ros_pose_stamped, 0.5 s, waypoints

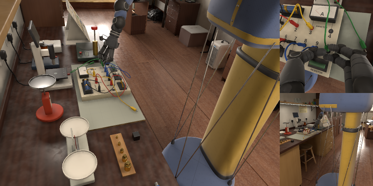R 639 -380 827, 38 30 -87, 29 -94 -19, 0, tips 0 -12 160, 15 14 162, -15 1 157. Base. Camera 733 730 1431, -24 -77 -59, -97 23 9
pose: {position: {x: 0.6394, y: -0.3802, z: 0.8272}, orientation: {x: -0.960, y: -0.124, z: -0.216, w: 0.126}}
gripper: {position: 0.0000}
thumb: {thumb_x: 0.0000, thumb_y: -0.0124, thumb_z: 0.1604}
index: {index_x: 0.0152, index_y: 0.0137, index_z: 0.1621}
middle: {middle_x: -0.0152, middle_y: 0.0012, middle_z: 0.1571}
base: {forward: 0.0000, left: 0.0000, turn_left: 0.000}

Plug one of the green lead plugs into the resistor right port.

pose: {position: {x: 0.6346, y: -0.3816, z: 0.8255}, orientation: {x: -0.960, y: -0.124, z: -0.216, w: 0.126}}
thumb: {thumb_x: 0.0000, thumb_y: -0.0009, thumb_z: 0.1523}
index: {index_x: 0.0152, index_y: -0.0018, index_z: 0.1541}
middle: {middle_x: -0.0152, middle_y: -0.0008, middle_z: 0.1556}
